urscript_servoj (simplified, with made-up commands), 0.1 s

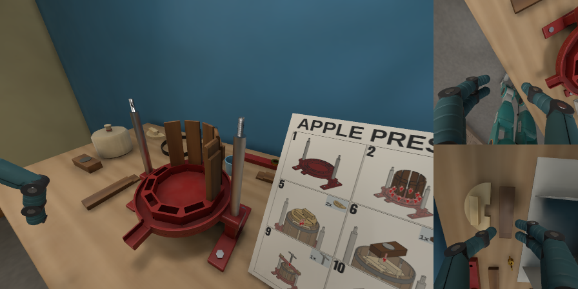R joints 87 83 -110 98 -83 51 53, 416 -427 97, 0 0 -100, -91 42 0, 31, tips 0 -25 145, 12 24 147, -12 24 147. L joints 49 78 -49 131 -101 85 1, 324 280 163, 0 0 -100, 47 -88 0, 53, tips 0 36 146, 12 -34 147, -12 -35 147. Torso joints 483. Base. Head 0 28. Camera 200 0 346, 88 0 -47, 0 -100 0
right: servoj([1.5108, 1.4426, -1.9251, 1.7075, -1.4476, 0.8906, 0.9320])
right: rq_move(192)
right: set_thumb([0.000, -0.025, 0.145])
right: set_index([0.012, 0.024, 0.147])
right: set_middle([-0.012, 0.024, 0.147])
left: servoj([0.8468, 1.3699, -0.8559, 2.2901, -1.7690, 1.4886, 0.0110])
left: rq_move(147)
left: set_thumb([0.000, 0.036, 0.146])
left: set_index([0.012, -0.034, 0.147])
left: set_middle([-0.012, -0.035, 0.147])
set_torso([0.483])
set_base([0.000, 0.000, 0.0000])
set_head([0.0000, 0.4902])

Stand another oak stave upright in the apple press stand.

right: servoj([1.4833, 1.4138, -1.9326, 1.6769, -1.4436, 0.8669, 1.0109])
left: servoj([0.8454, 1.3686, -0.8573, 2.2885, -1.7697, 1.4879, 0.0101])
left: rq_move(148)
set_base([0.000, 0.000, -0.0001])
